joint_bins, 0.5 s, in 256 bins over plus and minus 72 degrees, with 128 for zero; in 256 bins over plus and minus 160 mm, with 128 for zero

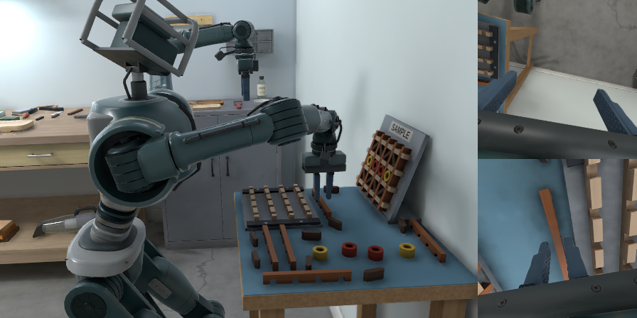R joints 104 -1 -110 68 111 -77 -27, 498 53 43, 0 0 -100, -100 -3 0, 21. L joints 14 129 6 108 133 -98 18, 307 394 281, 0 0 -100, 0 100 0, 110. Torso joints 325. Base. Camera 235 -1035 491, 3 96 -29, 100 -4 -3

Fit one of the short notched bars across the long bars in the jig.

123 123 127 122 126 129 128 49 128 128 128 128 128 128 128 255 128 128 128 128
